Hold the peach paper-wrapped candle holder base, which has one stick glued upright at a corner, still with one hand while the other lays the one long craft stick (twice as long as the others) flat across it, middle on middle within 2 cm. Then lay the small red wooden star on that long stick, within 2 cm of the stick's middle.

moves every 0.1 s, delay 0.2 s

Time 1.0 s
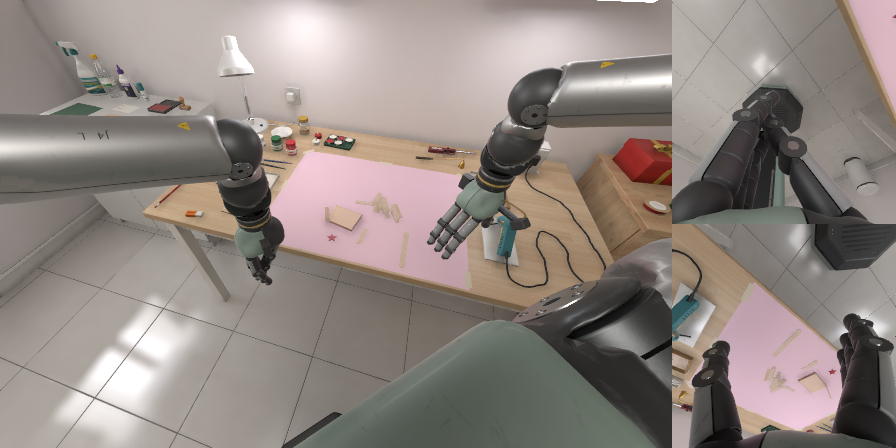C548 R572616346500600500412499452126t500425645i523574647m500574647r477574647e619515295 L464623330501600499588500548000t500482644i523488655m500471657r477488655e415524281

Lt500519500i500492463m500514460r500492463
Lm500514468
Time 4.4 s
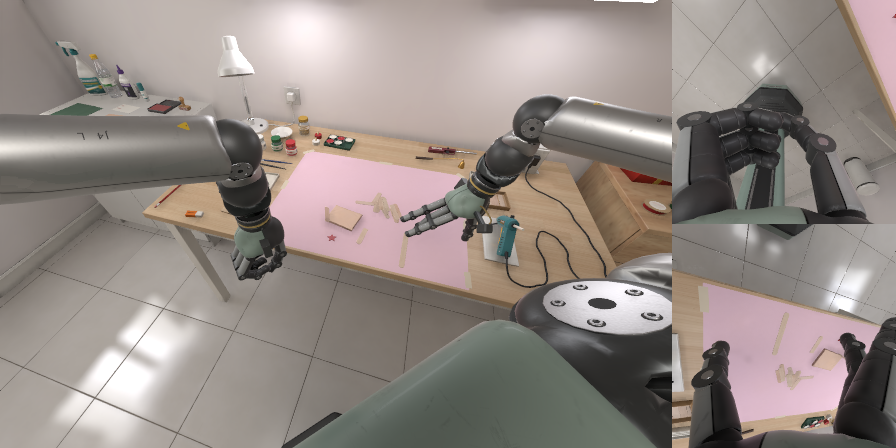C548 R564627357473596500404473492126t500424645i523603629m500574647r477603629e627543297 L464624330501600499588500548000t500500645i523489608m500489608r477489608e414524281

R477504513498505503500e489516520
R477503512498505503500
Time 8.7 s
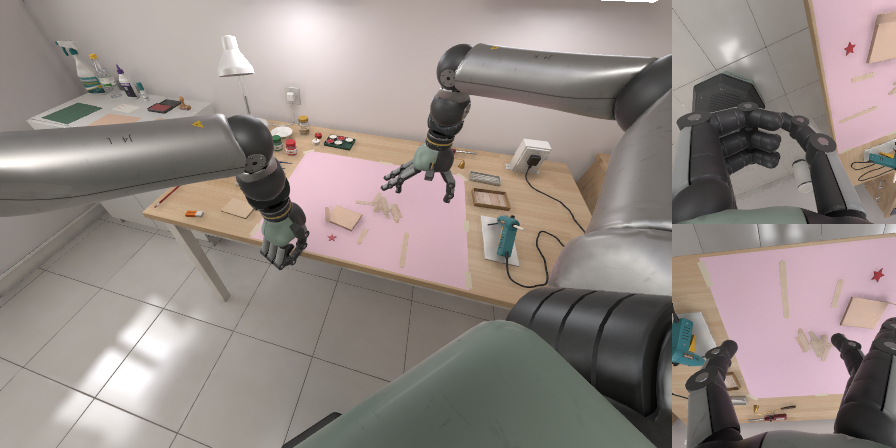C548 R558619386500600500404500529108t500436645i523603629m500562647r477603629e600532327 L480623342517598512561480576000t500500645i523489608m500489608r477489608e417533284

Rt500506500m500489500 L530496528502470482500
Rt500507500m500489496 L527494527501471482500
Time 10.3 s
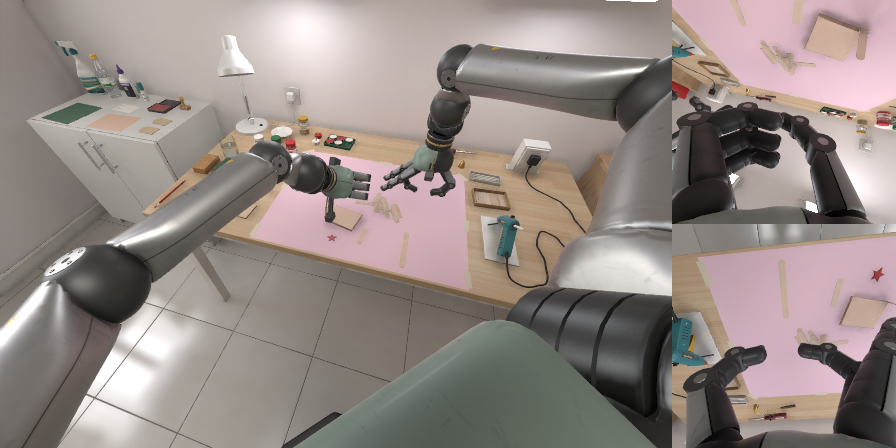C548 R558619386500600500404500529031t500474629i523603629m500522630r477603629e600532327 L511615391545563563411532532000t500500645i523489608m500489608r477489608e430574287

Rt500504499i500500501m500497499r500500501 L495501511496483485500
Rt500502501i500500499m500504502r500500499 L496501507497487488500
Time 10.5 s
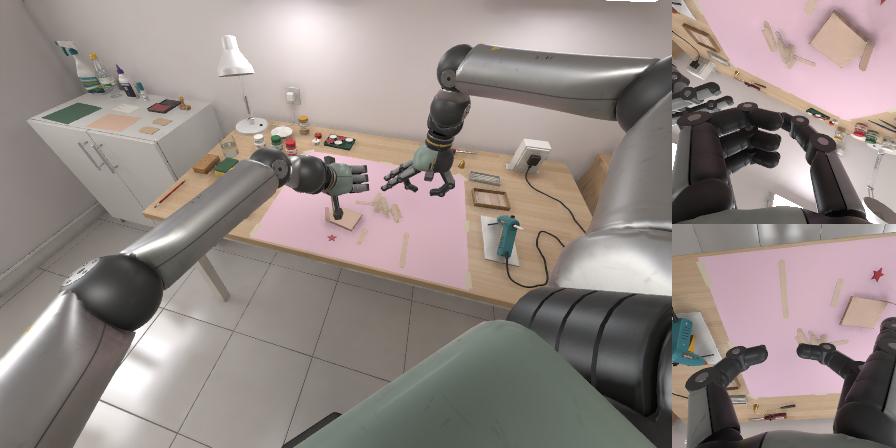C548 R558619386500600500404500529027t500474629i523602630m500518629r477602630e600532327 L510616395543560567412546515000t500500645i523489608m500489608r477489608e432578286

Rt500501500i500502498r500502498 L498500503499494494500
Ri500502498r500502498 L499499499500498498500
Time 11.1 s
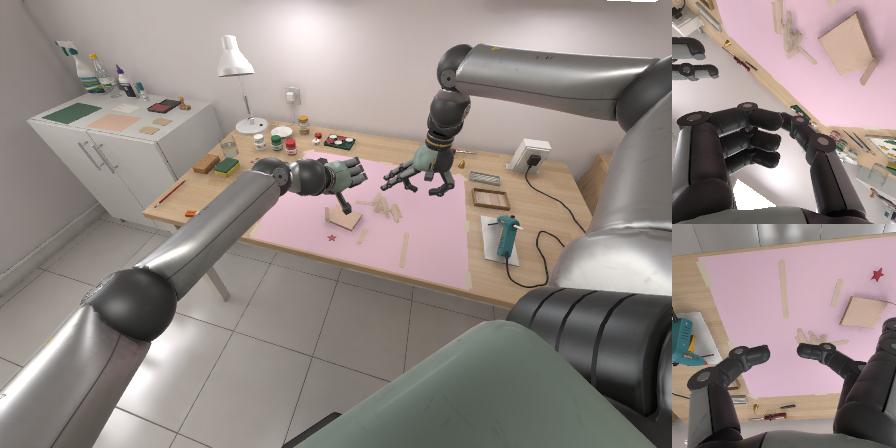C548 R558619386500600500404500529028t500476629i523603629m500522631r477603629e600532327 L509616398541557571419559499000t500500645i523489608m500489608r477489608e433581285

R500507498e496507502 L500507498e502503502
R499513499e497514502 L499513499e503512502
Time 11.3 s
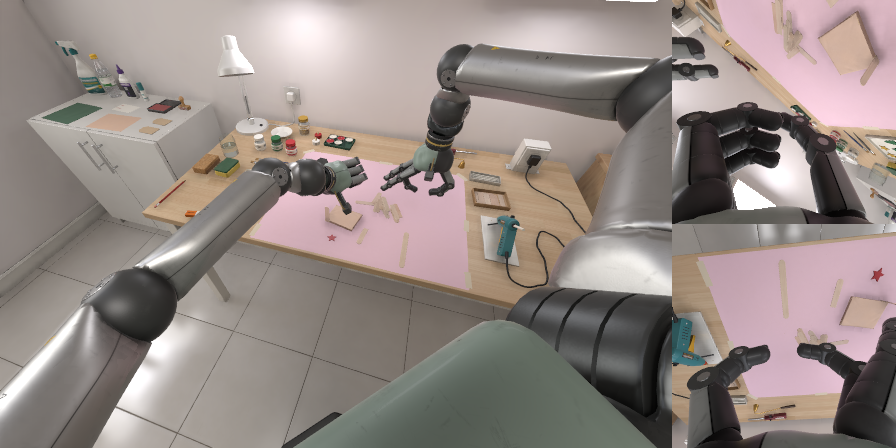C548 R558619386500600500404500529028t500476629i523602629m500522631r477602629e600532327 L509616398541557571419559499000t500500645i523489608m500489608r477489608e434581285

R499518499e497520502 L499519499e504519501
R500522499e497522502 L500523498e504521500
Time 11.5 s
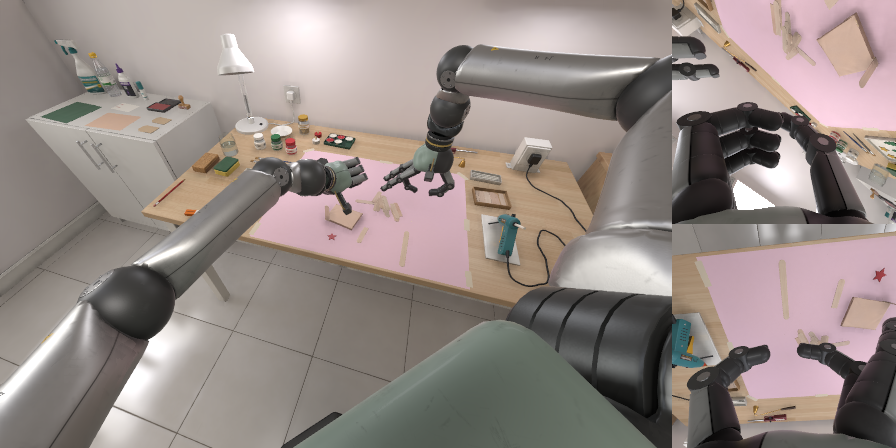C548 R558619386500600500404500529028t500476629i523602629m500522631r477602629e600531327 L509616398541557571419559499000t500500645i523489608m500489608r477489608e433579286

R500524498e498521502 L500524498e504521500
R500522498e497521502 L499522498e504520501
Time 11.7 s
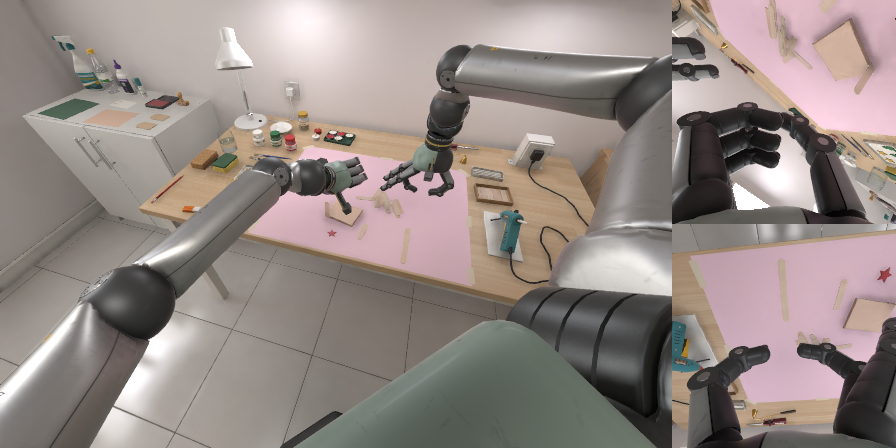C548 R558619386500600500404500529028t500476629i523602629m500522631r477602629e600531327 L509617398541557571419559499000t500500645i523489608m500489608r477489608e433579286

R500518498e497520502 L499519498e503519501
R500518498e497520502 L499518498e503519501
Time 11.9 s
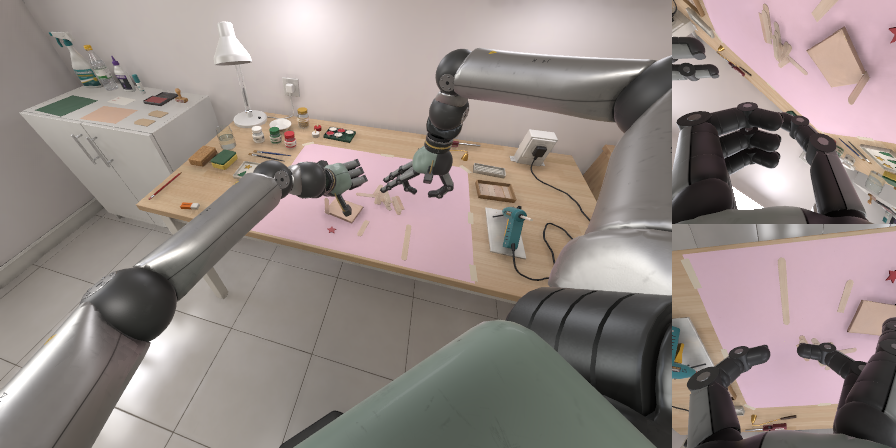C548 R558621385500600500404500529028t500476629i523602629m500522631r477602629e600532327 L509618398541557571419559499000t500500645i523489608m500489608r477489608e433580285

R499518498e497520502 L500517498e504518501
R499517499e497519502 L500517498e504517501
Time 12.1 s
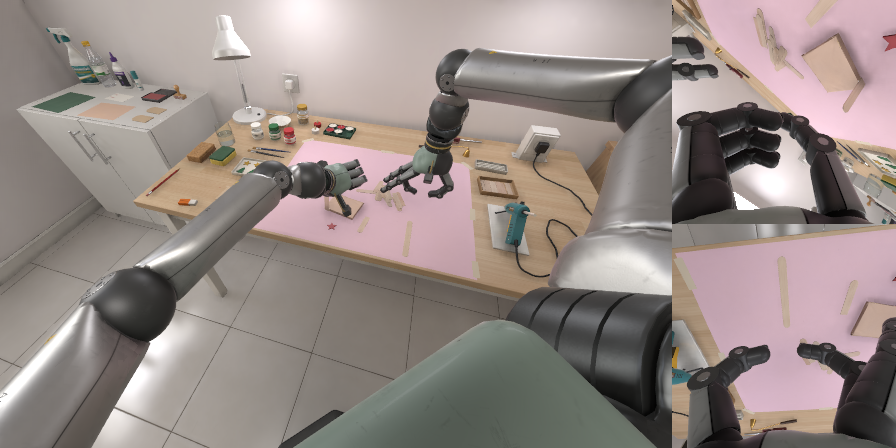C548 R558621386500600500404500529028t500476629i523602629m500522631r477602629e600532327 L509618398541557571419559499000t500500645i523489608m500489608r477489608e433580285

R500516499e497517502 L500516498e504516501
R500515498e497516502 L499515498e503516501
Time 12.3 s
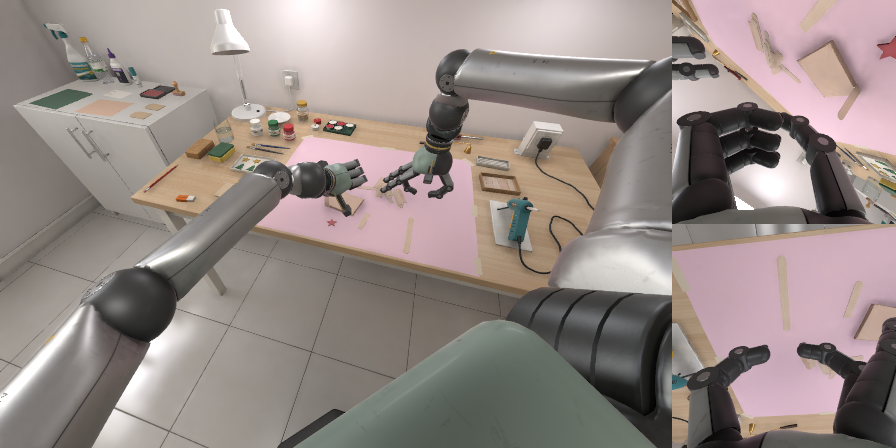C548 R558621385500600500404500529028t500476629i523602629m500522631r477602629e600532327 L509618398541557571419559499000t500500645i523489608m500489608r477489608e433580285

R500514498e497517502 L499514499e503515502
R500517499e497519502 L499518499e504517501
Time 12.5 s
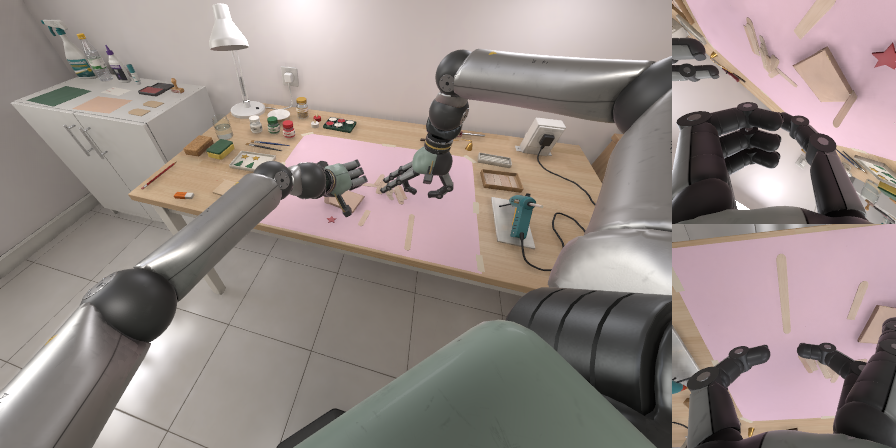C548 R558621386500600500404500529028t500476629i523602629m500522631r477602629e600532327 L509618398541557571419559499000t500500645i523489608m500489608r477489608e434580285

R500517499e497518502 L500518498e504517501
R500515499e497517502 L500515498e503516501
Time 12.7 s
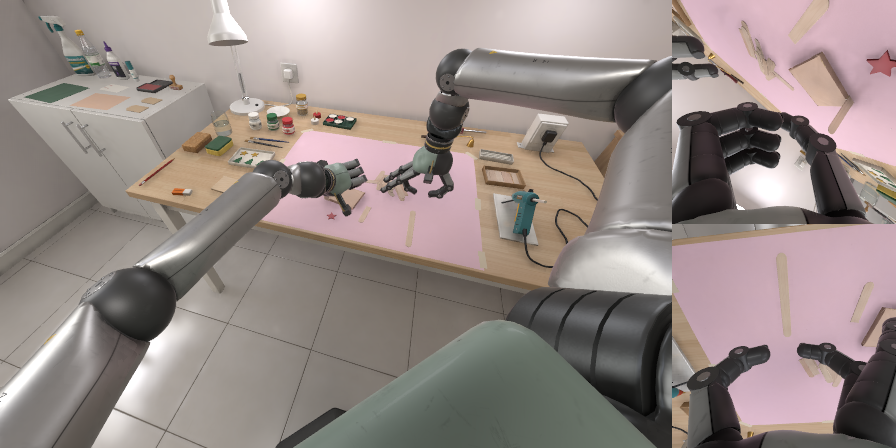C548 R558620386500600500404500529028t500476629i523602629m500522631r477602629e600532327 L509618398541557571419559499000t500500645i523489608m500489608r477489608e433579285

R499515498e497517502 L500515498e503516501
R499515498e497517502 L499515498e503516501
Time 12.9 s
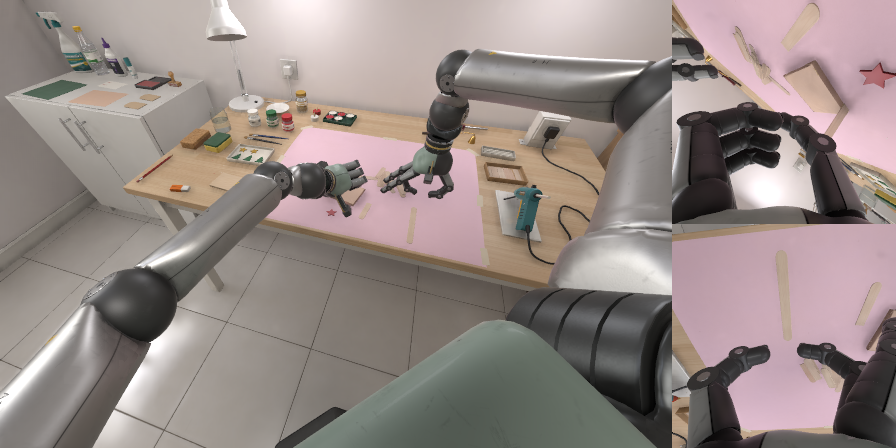C548 R558621386500600500404500529028t500476629i523602629m500522631r477602629e600532327 L509618398541557571419559499000t500500645i523489608m500489608r477489608e434580285

R500516498e497517502 L499516499e503516501
R500516499e497518502 L500515499e503516501
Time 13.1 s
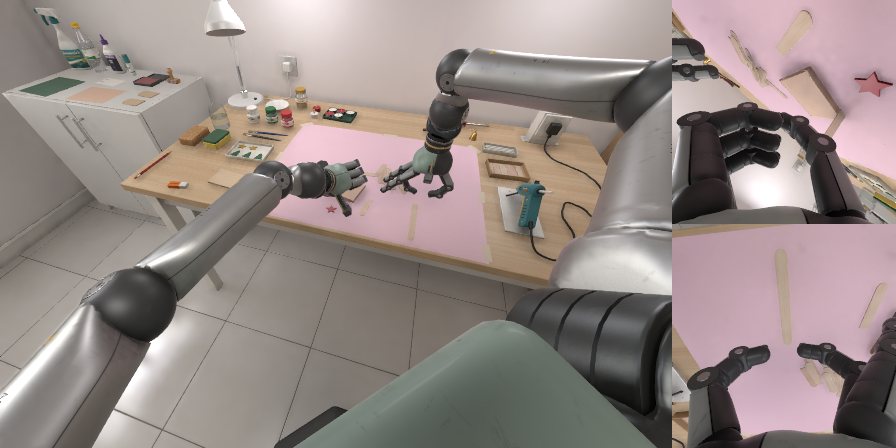C548 R558621386500600500404500529028t500476629i523602629m500522631r477602629e600532327 L509618398541557571419559499000t500500645i523489608m500489608r477489608e433580285

R499513499e497517502 L500513498e503516502
R500508499e497513501 L500508498e503512502
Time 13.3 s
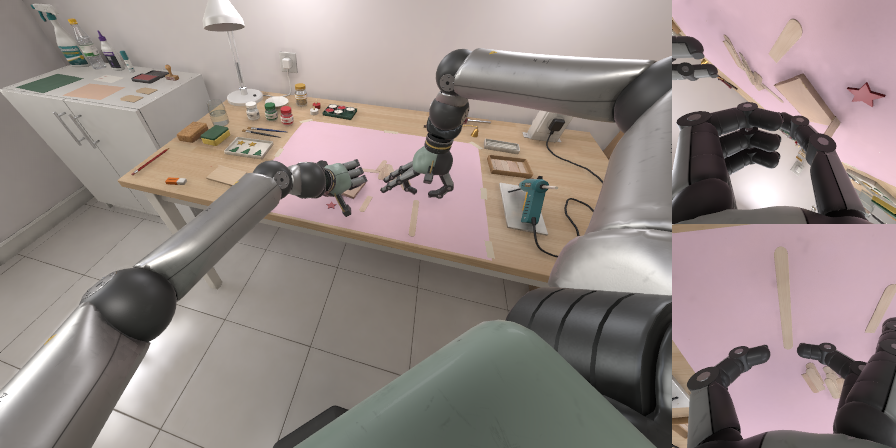C548 R558621386500600500404500529028t500476629i523602629m500522631r477602629e600532327 L509618398541557571419559499000t500500645i523489608m500489608r477489608e434580285

hold
L500498498500500500500
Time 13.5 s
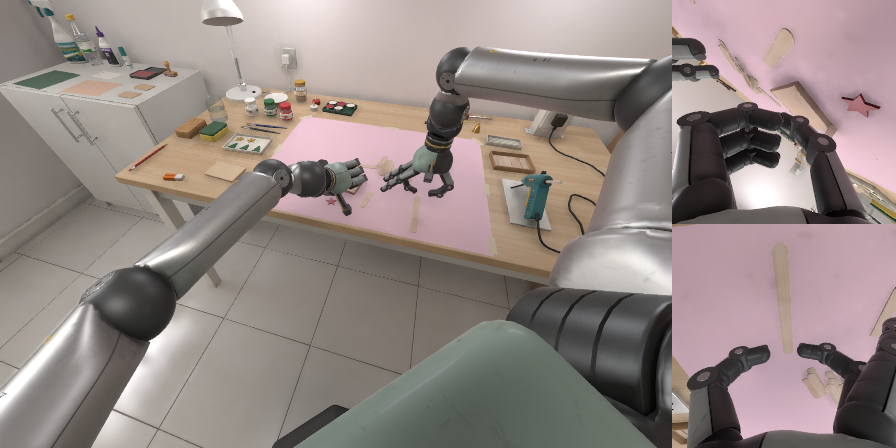C548 R558620386500600500404500529028t500476629i523602629m500522631r477602629e600532327 L509617398541557571419559499000t500500645i523489608m500489608r477489608e433579285

hold
hold
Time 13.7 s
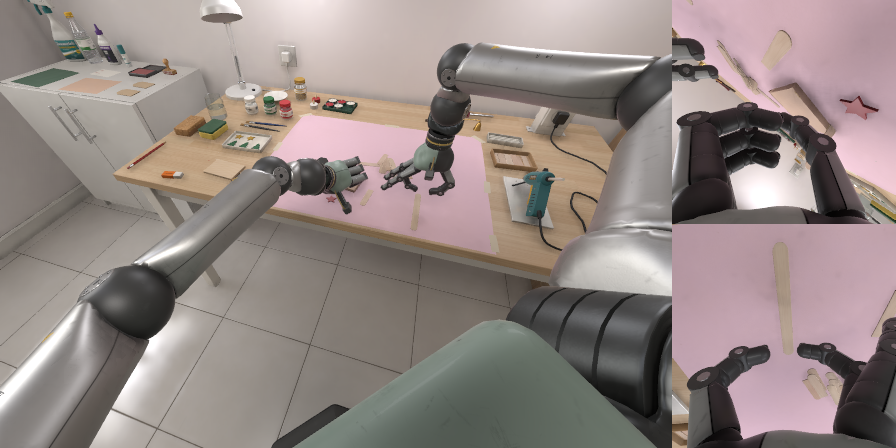C548 R558619386500600500404500529028t500476629i523602629m500522631r477602629e600532327 L509616398541557571419559499000t500500645i523489608m500489608r477489608e433580286

L499500499
R499502499 L500502501
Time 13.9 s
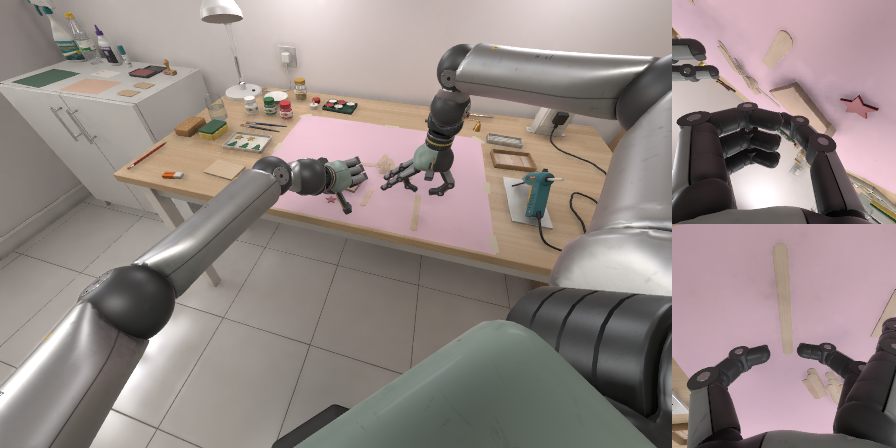C548 R558619386500600500404500529028t500476629i523602629m500522631r477602629e600532327 L509616398541557571419559499000t500500645i523489608m500489608r477489608e433580286

R499509499 L501510505
R499517500 L502518508
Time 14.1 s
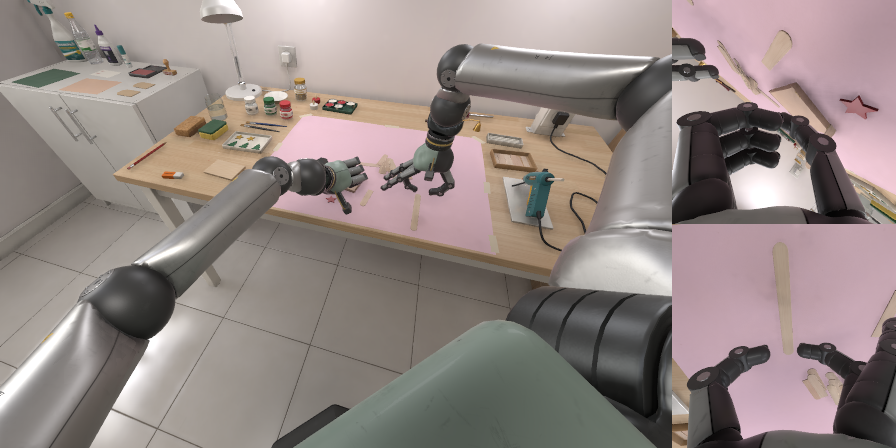C548 R558619386500600500404500529028t500476629i523602629m500522631r477602629e600532327 L509616398541557571419559499000t500500645i523489608m500489608r477489608e433580286

R498521502500499499500 L501519508
R498521502 L501515505
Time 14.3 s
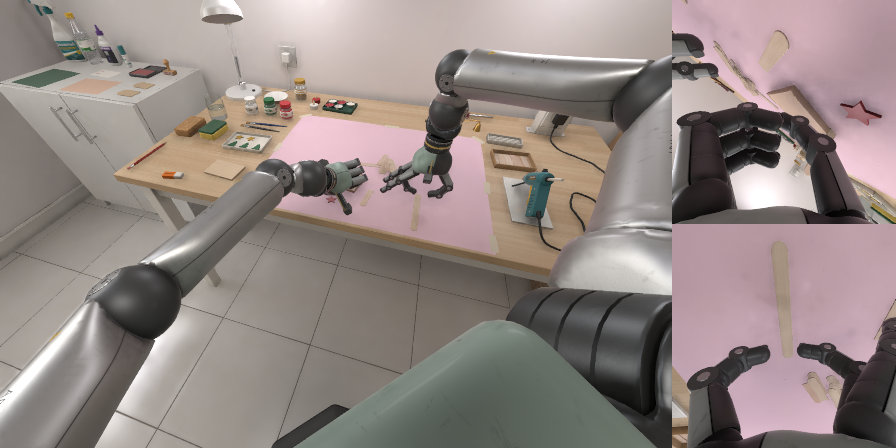C548 R558622386500600500404500529028t500476629i523602629m500522631r477602629e600533327 L509619400541557571419559499000t500500645i523489608m500489608r477489608e435580286

R498516501 L500511502
R499511499 L500511499
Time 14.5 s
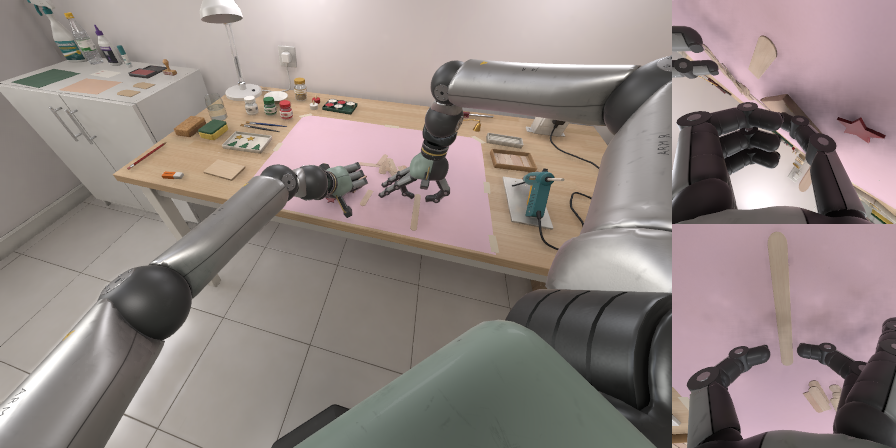C548 R557627387501600500404501528028t500476629i523602629m500522631r477602629e598534328 L510623402541557571419559499000t500499644i523489608m500489608r477489608e438580286

R499509500 Lt500505503
R500508500
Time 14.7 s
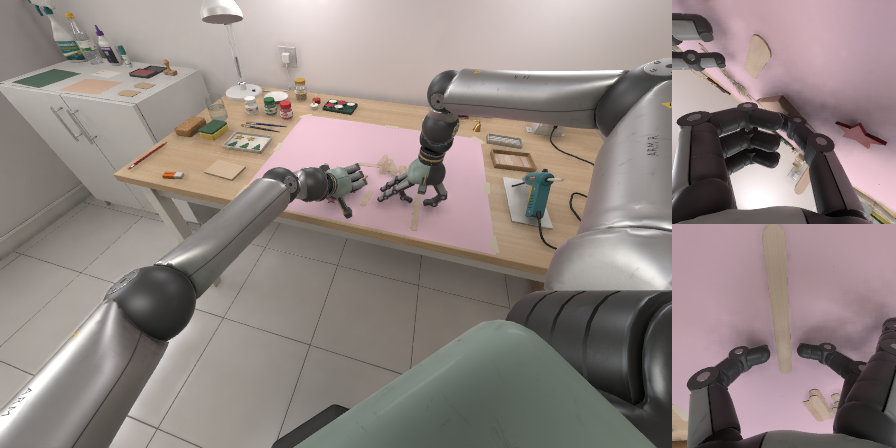C548 R557630387501600500404501528028t500476629i523602629m500522631r477602629e598535330 L510624403541557572419559499000t500495642i523489608m500489608r477489608e440581287

L501508499
Rt500500501m500502501 Lt500509505
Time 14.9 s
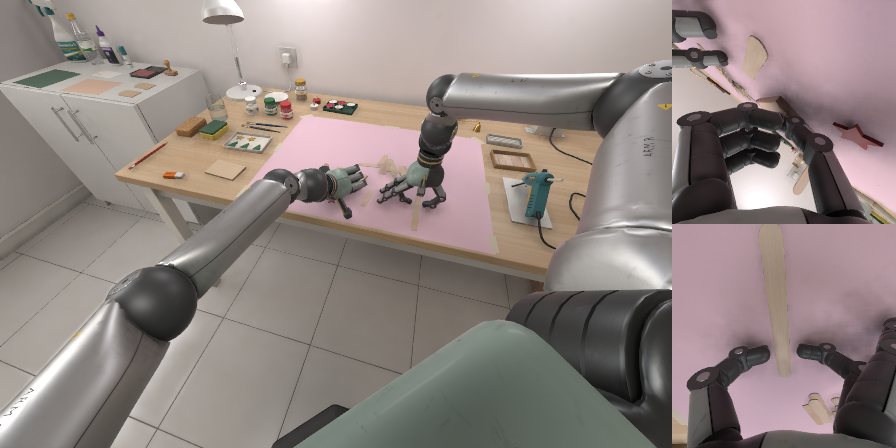C548 R557631388501600500404501528027t500476628i523602629m500521629r477602629e598536331 L510625404541557572419559500000t500493641i523489608m500489608r477489608e441581287

Rm500502502
R501505500t500500502 Lt500511506
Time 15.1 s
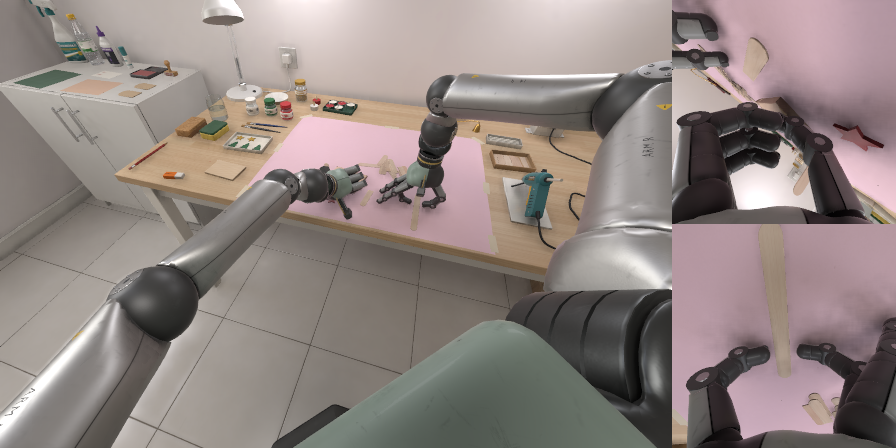C548 R557632388501600501404500528027t500476628i523603629m500521629r477603629e598536331 L510625404541557572419559500000t500493641i523489608m500489608r477489608e441581287

Rm500502503 Lt500512506
R501503500 Lt500513506
R501502500t500502502m500500502 Lt500514507
Rt500504501m500496501 Lt500515507
Rt500504501 Lt500516507
Rm500496501 Lt500517508
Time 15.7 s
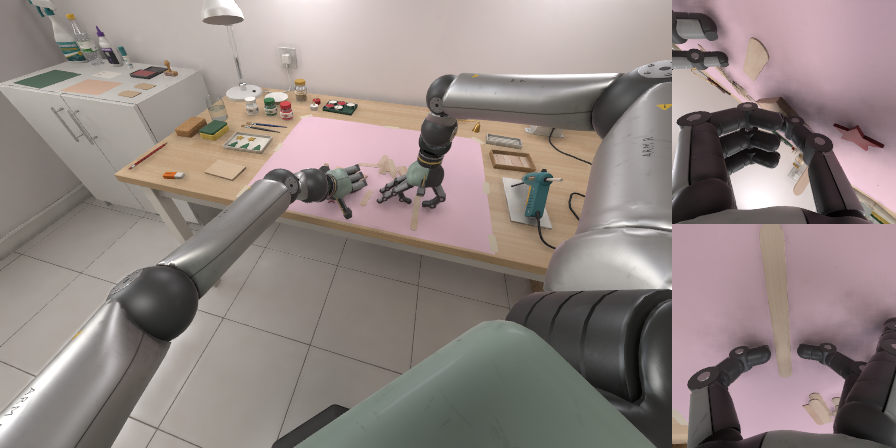C548 R557631388501600500404501528027t500477628i523603629m500522630r477603629e597536331 L510625404541557572419559500000t500493642i523489608m500489608r477489608e441581287

Rt500503501m500496501 Lt500518508
Rm500496501 L500509500t500519508
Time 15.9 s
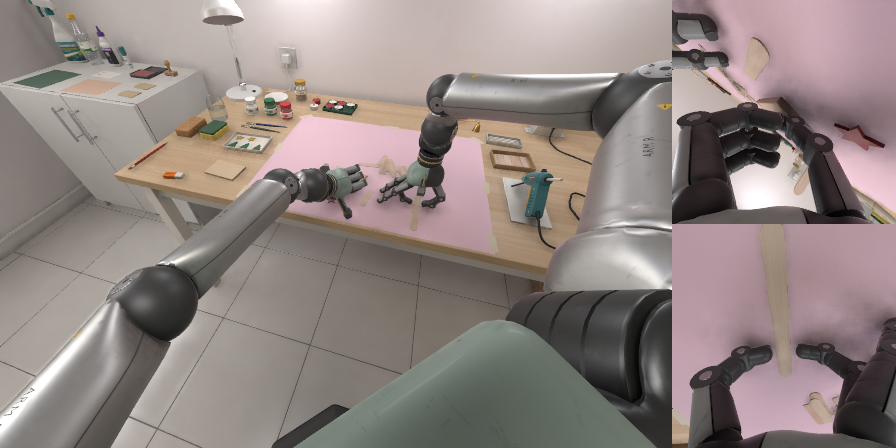C548 R557631388501600500404501528022t500479628i523603629m500519630r477603629e597536331 L510625404541557572419559500000t500494642i523489608m500489608r477489608e441581287

Rt500503500m500496500 Lt500520508
Rt500503500m500496500 Lt500520508
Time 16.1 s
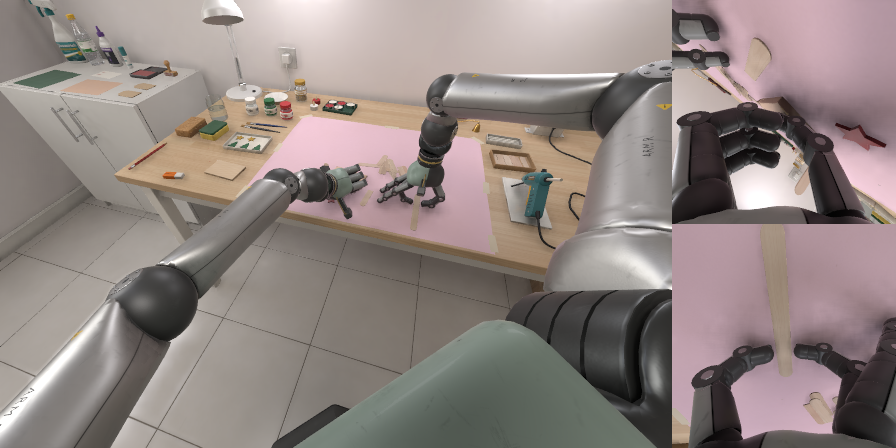C548 R557631388501600500404501528020t500480629i523603629m500517630r477603629e597536331 L510624404541557572419559500000t500495643i523489608m500489608r477489608e441581287

Rt500503500m500496500 Lt500521508
Rt500503501m500496501 Lt500521508
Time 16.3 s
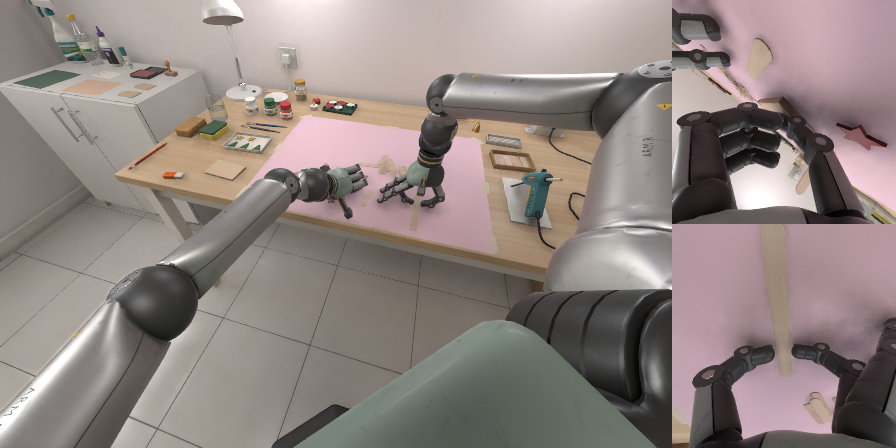C548 R557631388501600500404501528016t500481629i523603629m500515630r477603629e597536331 L510624404541557572419559500000t500496643i523489608m500489608r477489608e441581287

Rt500503501m500496501 Lt500522508
Rt500499500i500499501m500499500
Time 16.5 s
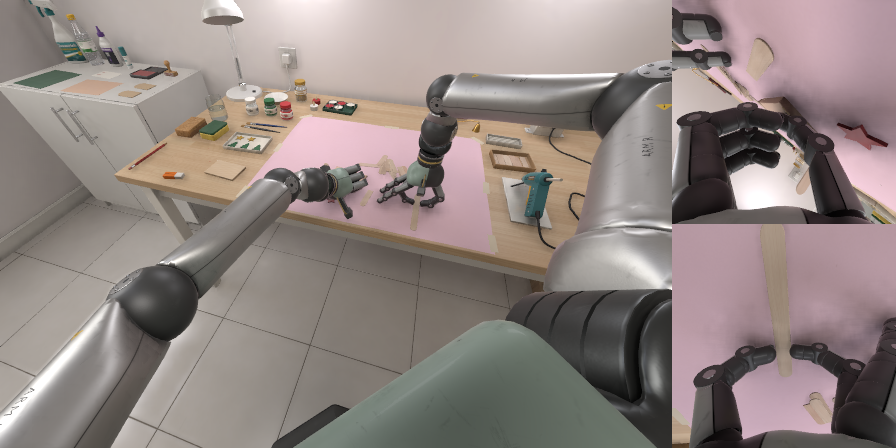C548 R557631388501600500404501528012t500483628i523603629m500513630r477603629e597536331 L510624404541556572419559500000t500497644i523489608m500489608r477489608e441581287

Rt500502499i500496504m500496498r500496504 Lt500522507
Ri500494505r500494505 Lt500523507
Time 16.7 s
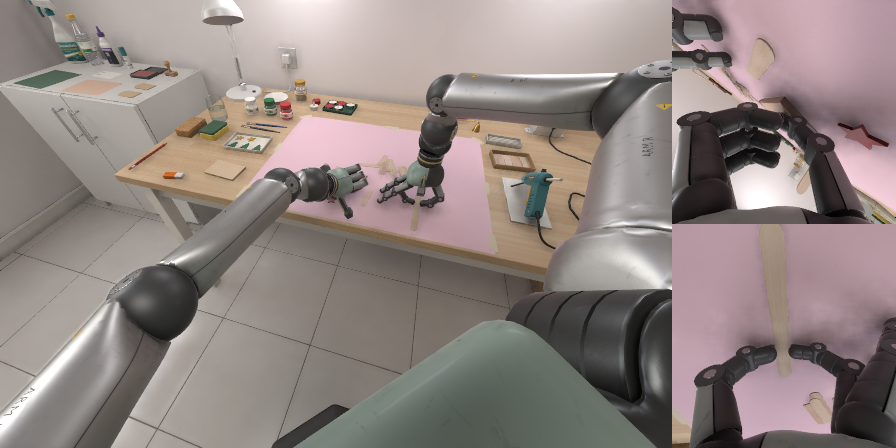C548 R557631388501600501404501528011t500483629i523603629m500512631r477603629e597536331 L511624404541556572419559500000t500498644i523489608m500489608r477489608e441581288

Rt500503499i500494505m500495498r500494505
Ri500494505r500494505 Lt500523508
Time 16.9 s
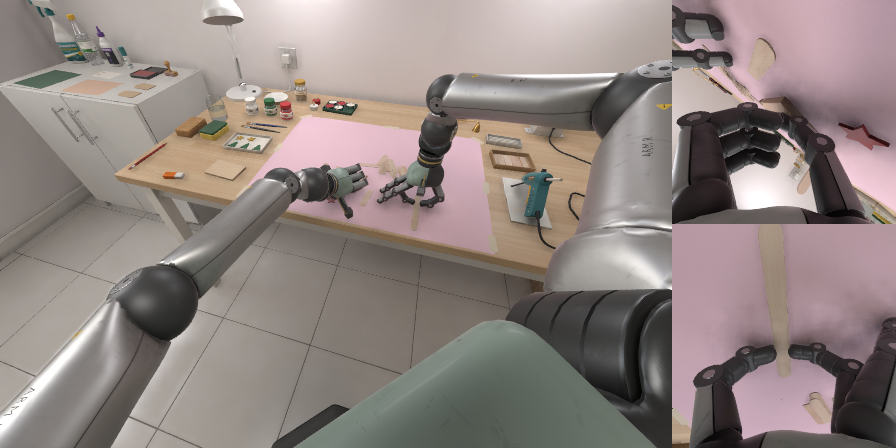C548 R557631388501600501404500528011t500483628i523601630m500512630r477601631e597536331 L511624404541556572419559500000t500499644i523489608m500489608r477489608e441581288

R500503499499500500500i500494505r500494505
hold
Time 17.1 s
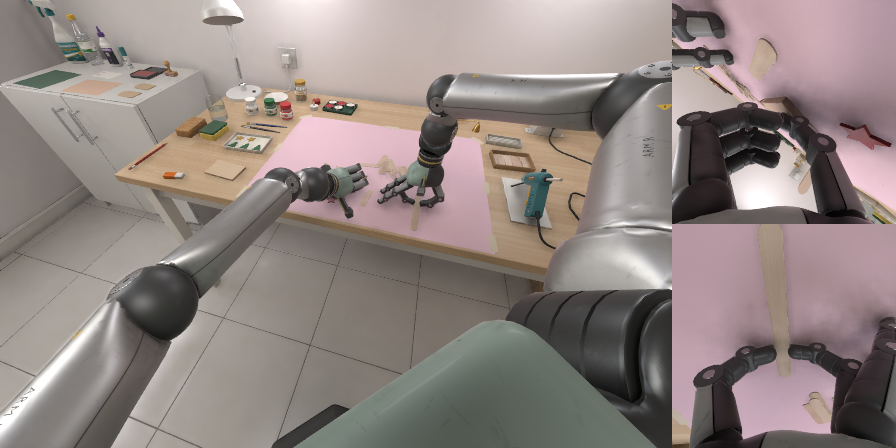C548 R557631388500600501404500528011t500483628i523600631m500512630r477600632e597536331 L511624404541556572419559500000t500499644i523489608m500489608r477489608e441581288

R501503499i500494505r500494505
R501502499i500494505m500496498r500494505 L496511500
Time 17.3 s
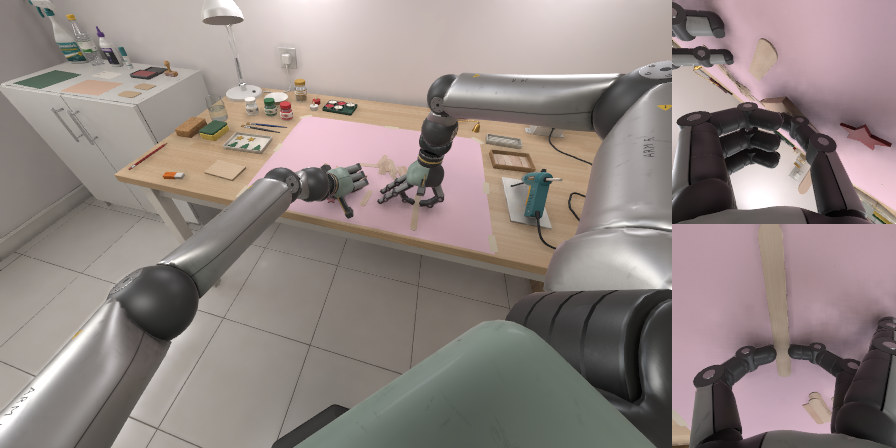C548 R557631388499600500404499528011t500483628i523599632m500512630r477599632e597536331 L511624404541556572419559500000t500500644i523489608m500489608r477489608e441580288

R501500499 L496510500
R501497499t500502499m500497498r500495504 L496508501t500522508
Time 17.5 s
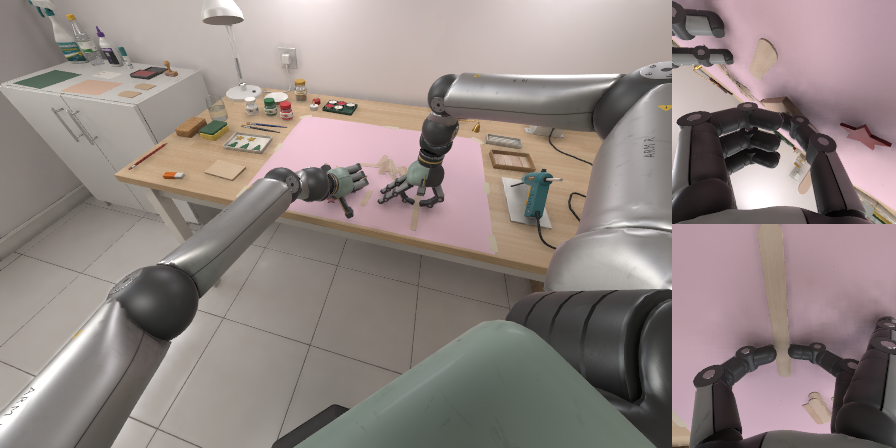C548 R557631388499600500404499528011t500483628i523599633m500512630r477599633e598536331 L511624404541556572419559500000t500500644i523489608m500489608r477489608e441580288

R501494499i500497502m500497499 L496505501
R500490499r500499501 L496504500
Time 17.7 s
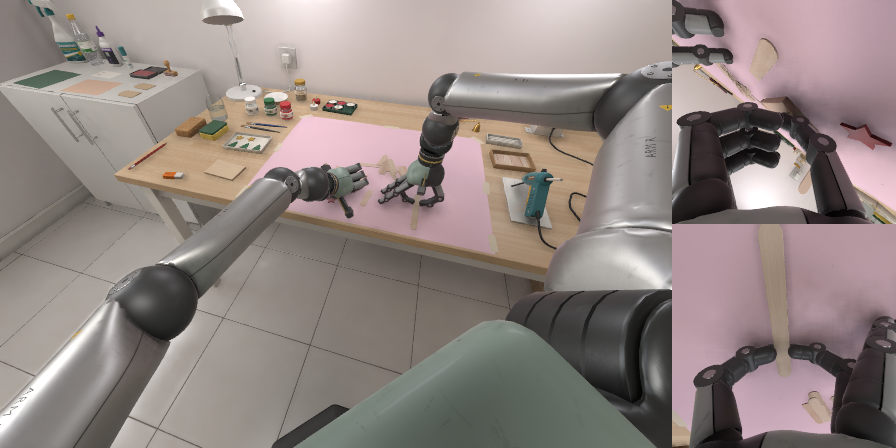C548 R557630388499600500404499528011t500483629i523596635m500512630r477596635e598536331 L511623403541556571419559500000t500500645i523489608m500489608r477489608e441580287

R499483500i500501499
R496480505500501499500 L496506499
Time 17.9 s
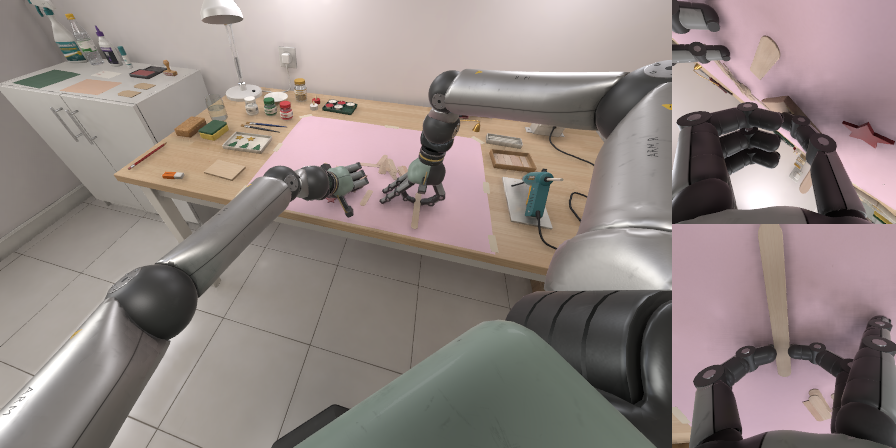C548 R557629388500600500404500528011t500483629i523593637m500512630r477594636e598536330 L511623403541557571419559500000t500502646i523489608m500489608r477489608e441580287

R489484516500507500500i500505496r500502499 Lt500518506
R482490527500512500500 Lt500517505
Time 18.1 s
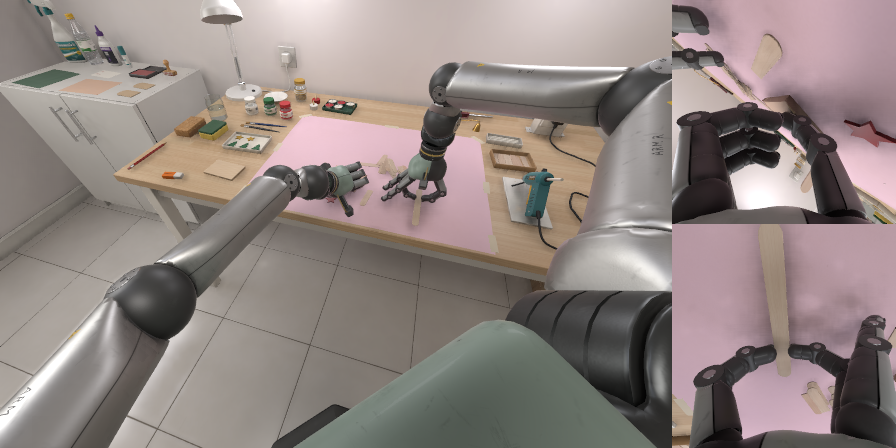C548 R557625388500600500404500528011t500483629i523591638m500512630r477595636e598535330 L511623403541556571419559500000t500503647i523489608m500489608r477489608e440580287

R477494535500515500500
R474496540501517500500i500505496 Lt500516505
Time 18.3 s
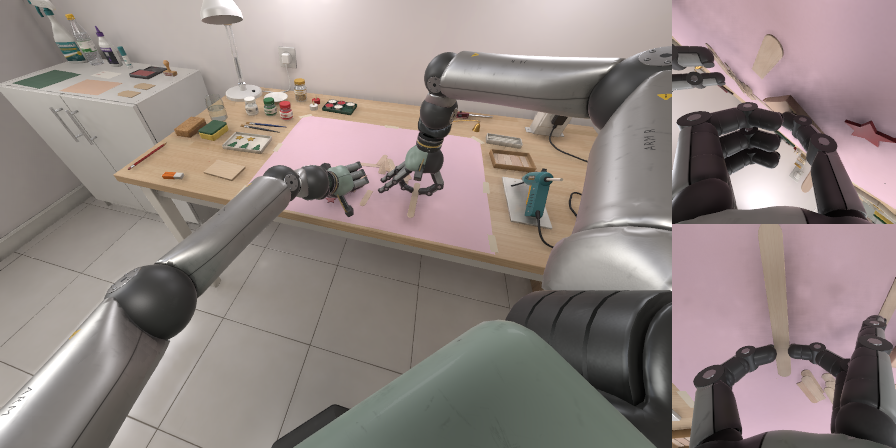C548 R554622393500600500406500534011t500483629i523592638m500512630r477595636e594533332 L511622403542556571419559500000t500504647i523489608m500489608r477489608e440580287

R474496542501518500500t500502500r500499500 Lt500515505
R474496542501518500500 Lt500514505
